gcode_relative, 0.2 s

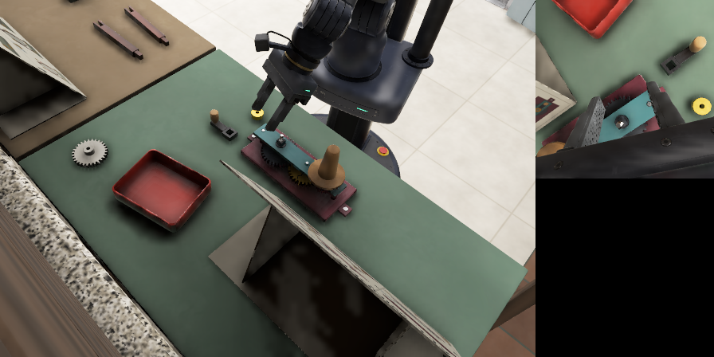R 493 -48 128, 42 -26 -87, -57 -82 -2, 52. Base. Camera 1043 220 761, -53 -24 -81, -48 87 6

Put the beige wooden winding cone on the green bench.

G91 G1 X6.9 Y44.8 Z19.1 A-0.5 B0.1 C6.3 S52.3
